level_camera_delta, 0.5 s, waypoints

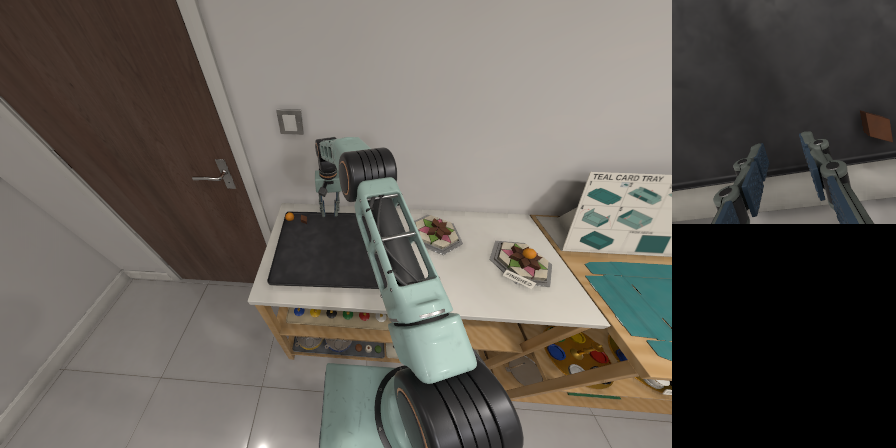R -26 643 674, 1 100 0, -100 1 -6, 38. Base. Camera 714, 0 73 68, 100 0 0

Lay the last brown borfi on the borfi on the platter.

R500500500500500500500 B500574500
